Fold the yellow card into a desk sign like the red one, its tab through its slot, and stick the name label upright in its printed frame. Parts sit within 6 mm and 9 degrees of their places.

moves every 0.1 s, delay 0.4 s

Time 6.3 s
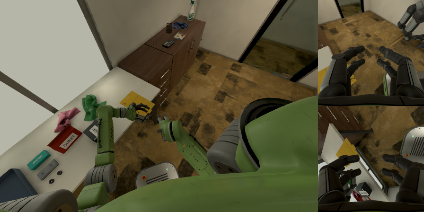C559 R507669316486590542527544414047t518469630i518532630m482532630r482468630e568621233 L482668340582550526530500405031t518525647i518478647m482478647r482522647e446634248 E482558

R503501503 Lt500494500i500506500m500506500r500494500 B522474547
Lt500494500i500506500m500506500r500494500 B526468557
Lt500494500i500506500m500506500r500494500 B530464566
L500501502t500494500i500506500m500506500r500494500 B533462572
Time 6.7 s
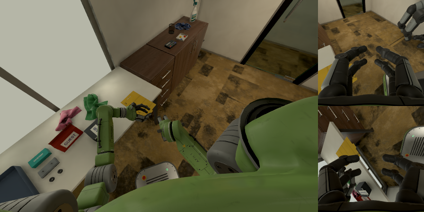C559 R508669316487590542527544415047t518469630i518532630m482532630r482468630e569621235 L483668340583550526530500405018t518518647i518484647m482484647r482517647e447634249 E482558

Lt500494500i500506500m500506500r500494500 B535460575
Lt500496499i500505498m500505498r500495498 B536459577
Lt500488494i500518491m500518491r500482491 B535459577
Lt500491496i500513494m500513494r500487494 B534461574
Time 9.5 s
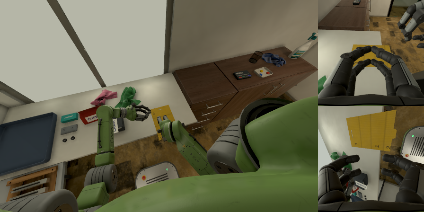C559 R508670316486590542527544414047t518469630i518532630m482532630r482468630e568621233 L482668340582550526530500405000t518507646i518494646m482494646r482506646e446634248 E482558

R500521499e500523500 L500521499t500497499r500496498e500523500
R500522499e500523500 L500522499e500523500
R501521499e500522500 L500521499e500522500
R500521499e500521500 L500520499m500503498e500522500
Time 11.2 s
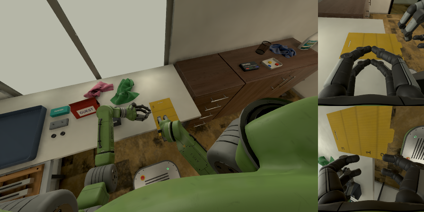C559 R508670316486590542527544414047t518469630i518532630m482532630r482468630e568621233 L483668340582550526530500405000t518507646i518494646m482493646r482506646e446634248 E482558

R500510499 L512516503
R500510498 L511518502
R500510498 L509518502
R500510499 L505516500t500497499
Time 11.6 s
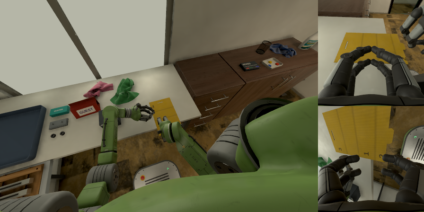C559 R507673315486590542527544414047t518469630i518532630m482532630r482468630e568622233 L489672341583550526530500405000t518507646i518494646m482493646r482506646e447634249 E482558

R500509499 L501513499
R500509499 L500510499
R500508498 L500509498
R500505499 Lr500496499
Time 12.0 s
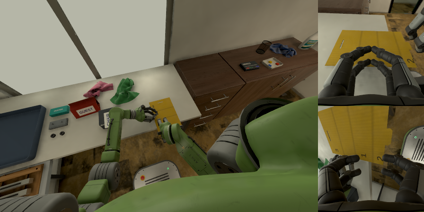C559 R508677315486590542527544414047t518469630i518532630m482532630r482468630e569623233 L494680343583550526530500405000t518507646i518494646m482493646r482507646e448635251 E482558

hold
hold
hold
hold
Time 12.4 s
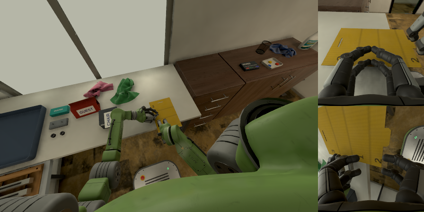C559 R508681315486590542527544414047t518469630i518532630m482532630r482468630e569624234 L494683344583549527530501405000t518507646i518494646m482494645r482507645e448635252 E482558

hold
R499500503
hold
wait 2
R500507501
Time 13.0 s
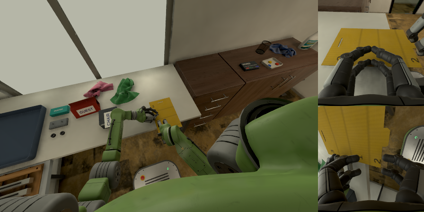C559 R508681315486590542527544414047t518469630i518532630m482532630r482468630e569624234 L494682344583549527530501405000t518507646i518494646m482494645r482507645e448635252 E482558

R500513501e499510501 Le500500499
R500516501e499513501 Le500499499
R500515501500500499500
R500515503 Lt500498499
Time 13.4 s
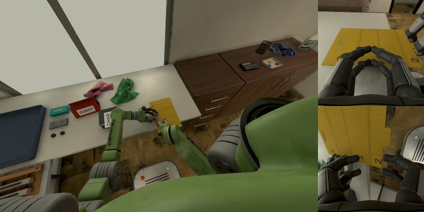C559 R507681316486590542527544414047t518469630i518532630m482532630r482468630e568624234 L494682344583549527530501405000t518507646i518494646m482494645r482507645e448635252 E482558

R499514506
R498509510
R498503512
R499501512
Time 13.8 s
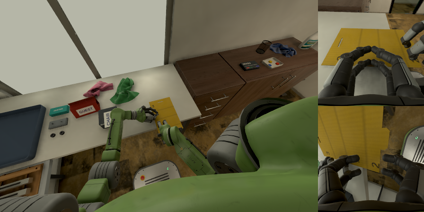C559 R508687316487590542527544414047t518469630i518532630m482532630r482468630e568627234 L494682344583549527531501405000t518507646i518494646m482494645r482507645e448634252 E482558

R499500510499501501500
R500497507497503502500
R501493504496505504500
R502489503495506506500
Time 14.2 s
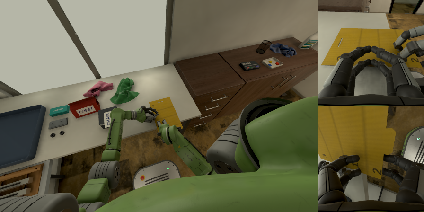C559 R507690319487590542527544414047t518469630i518532630m482532630r482468630e565629235 L494682344583549527530501405000t518507646i518494646m482494645r482507645e448634252 E482558

R502485503495507506500
R499479508496505503500
R496475515497501501500m500499500
R493476522 Lm500502499
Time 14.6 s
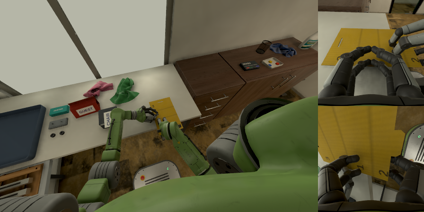C559 R507689322486591539522542412047t518469630i518532630m482532630r482468630e562630236 L494682344583549527530500405000t518507646i518494646m482494645r482507645e448634252 E482558

R492479527
R492485527498500499500m500497499
R493491524496500499500m500496499 Lt500497499
R494494519493500498500
